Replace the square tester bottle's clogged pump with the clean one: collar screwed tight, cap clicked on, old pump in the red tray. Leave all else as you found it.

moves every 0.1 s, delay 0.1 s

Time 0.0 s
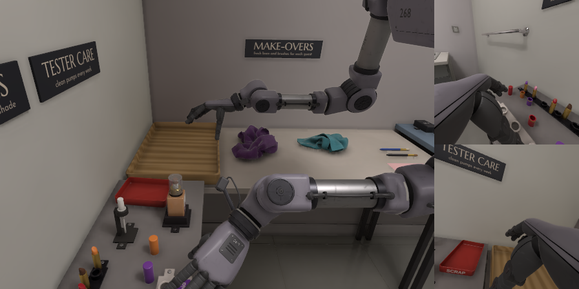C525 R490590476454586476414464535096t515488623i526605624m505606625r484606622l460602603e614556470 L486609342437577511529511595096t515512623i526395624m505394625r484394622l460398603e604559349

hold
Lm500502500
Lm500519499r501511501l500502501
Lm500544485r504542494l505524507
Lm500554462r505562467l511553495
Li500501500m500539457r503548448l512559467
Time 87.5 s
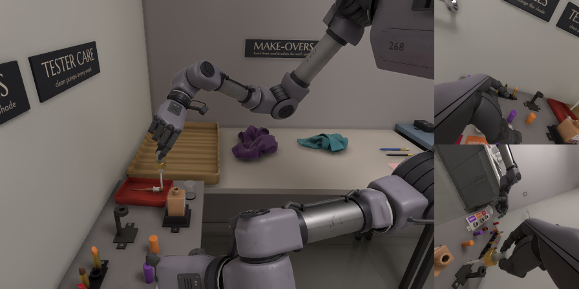C525 R468582416451584476517482403003t514534624i521558626m505544563r488543555l472540551e557565479 L482605349478557579596500527046t515496624i524412626m505457574r489460566l473462559e590562347

R518499511
R507500504
R503500501
hold
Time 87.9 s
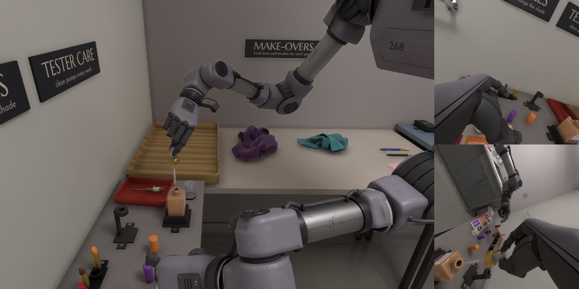C525 R473581419452584475517482403003t514534624i521558626m505544563r488543555l472540551e560564485 L482605349478557579596500527046t515496624i524412626m505457574r489460566l473462559e590562347

hold
R499500500
hold
R500503500t504513496i499487495
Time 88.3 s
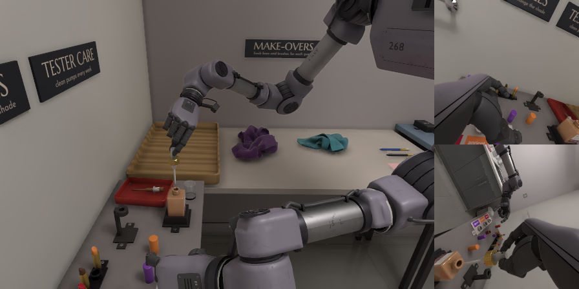C525 R473581419452584475518482403003t514534624i521558626m505544563r488543555l472540551e560564485 L482605349478557579596500527046t515496624i524412626m505457574r489460566l473462559e590562347

R500508500499500499500
R500516500498500498500
R500523500
R501530500
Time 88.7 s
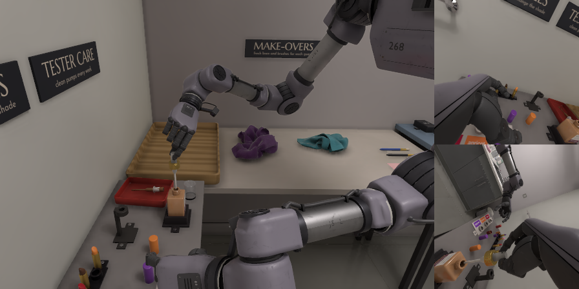C525 R473587419453585474517480404003t515534624i521558626m505544563r488543555l472540551e562565484 L482605349478557579596500527046t515496624i524412626m505457574r489460566l473462559e590562347

R501533500
R500529500
R500522500
R500517500
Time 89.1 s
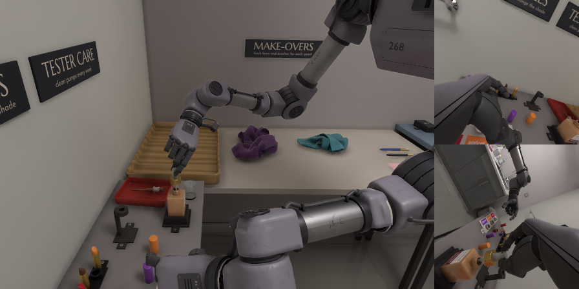C525 R473599419453584474517479404003t515534624i521558626m505544563r488543555l472540551e564567481 L482605349478557579596500527046t515496624i524412626m505457574r489460566l473462559e590562347

R500515500
R500513500
R500512500
R500509500
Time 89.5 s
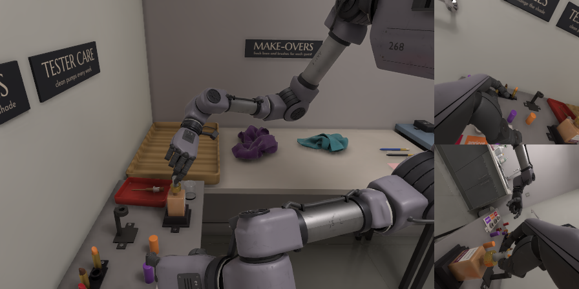C525 R473605419453584474517480404003t515534624i521558626m505544563r488543555l472540551e565568479 L482605349478557579596500527046t515496624i524412626m505457574r489460566l473462559e590562347

hold
R500501500
hold
hold
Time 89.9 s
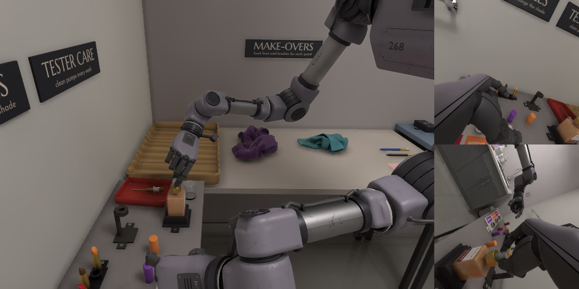C525 R473606419453584474517480404003t515534624i521558626m505544563r488543555l472540551e565568479 L482605349478557579596500527046t515496624i524412626m505457574r489460566l473462559e590562347

Rt502507498i500493498
R500500500500501500500t501500500i500499500
Rt500499500i500501500
R500500499499501499500
R500500500499501499500t500499500i500501500
R500499500i500501500
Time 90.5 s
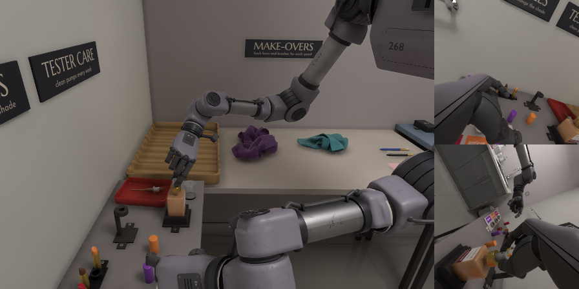C525 R473606419454585474516479404006t514531625i522560626m505544563r488543555l472540551e565568479 L482605349478557579596500527046t515496624i524412626m505457574r489460566l473462559e590562347

R500497500501498500500t501495500i501505500m500500501
R500494500503496499500t501492500i501508500m500499505r500498505l500499504
R499487500504494498500i501508500m500500506r500499505l501498505
R499483500504493497500m500500506r500499505l501498506
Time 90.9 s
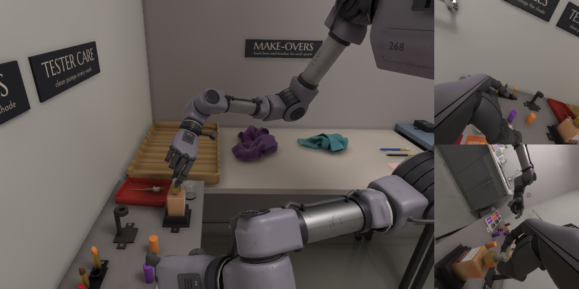C525 R473603419456586474520482404016t515525625i522567626m505544567r488542559l473539554e563568479 L482605349478557579596500527046t515496624i524412626m505457574r489460566l473462559e590562347

R499485500504494497500t500499500m500500506r500499505l500499504
R499489500503496497500m500499505r500499505l500500503
Rr500499504
Rl500500501
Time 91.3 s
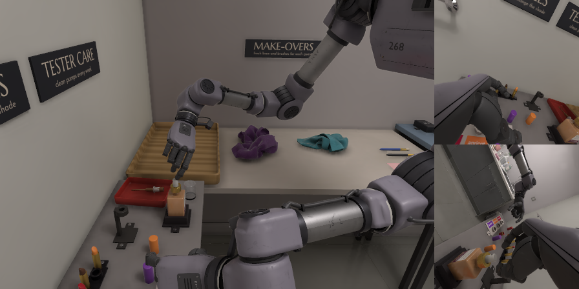C525 R473598419461589475525485404018t515524625i522569626m505543574r489541565l473538559e559566478 L482605349478557579596500527046t515496624i524412626m505457574r489460566l473462559e590562347

R500500500
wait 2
Rt500496501i500505501m500500505
Rt500486502i502517502m500505523
Rt500474500i502525500m500528543
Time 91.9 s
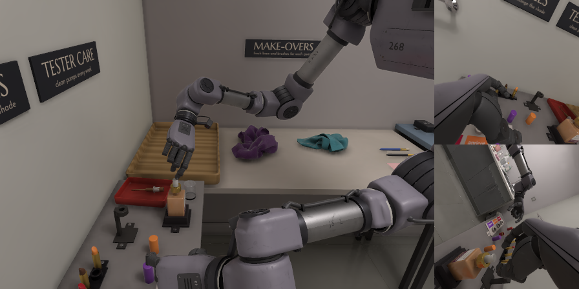C525 R473598419461589475525485404022t515521625i523573627m505543578r489540566l473538559e559566478 L482605349478557579596500527046t515496624i524412626m505457574r489460566l473462559e590562347

Rt500471497i503528497m500552542
Rt500479497i502519497m500554525
Rt500489498m500533506
Rm500515500
